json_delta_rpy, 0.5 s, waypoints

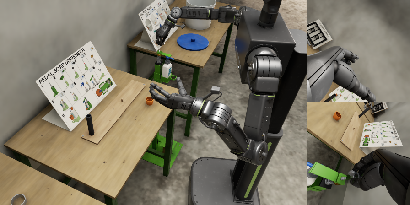R 499 -452 1020, 19 -10 -98, 57 82 3, 9, tips 13 26 105, 21 48 106, 5 49 105, -8 36 47, -18 35 42. L 429 365 1350, 55 -82 16, -83 -56 -6, 81, tips 13 10 103, 18 -89 104, 3 -89 105, -11 -90 102, -24 -88 86. Base. Camera 409 1116 1934, 6 -74 -67, -99 -10 3

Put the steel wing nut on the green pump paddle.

{"right": {"position": {"x": 6.3, "y": 1.5, "z": -24.7}, "rotation": {"roll": 7.1, "pitch": 12.1, "yaw": 0.8}, "grip": 0.00, "thumb": {"thumb_x": 2.2, "thumb_y": 15.2, "thumb_z": -5.1}, "index": {"index_x": -2.7, "index_y": -9.4, "index_z": -3.8}, "middle": {"middle_x": -0.3, "middle_y": -7.3, "middle_z": -3.0}, "ring": {"ring_x": -0.1, "ring_y": -0.2, "ring_z": -0.1}, "little": {"little_x": 0.3, "little_y": 0.0, "little_z": -0.1}}, "left": {"position": {"x": 0.2, "y": 0.4, "z": -0.2}, "rotation": {"roll": 0.0, "pitch": -0.1, "yaw": 0.0}}, "base": {"forward": 0.1, "left": 0.0, "turn_left": 0.0}}
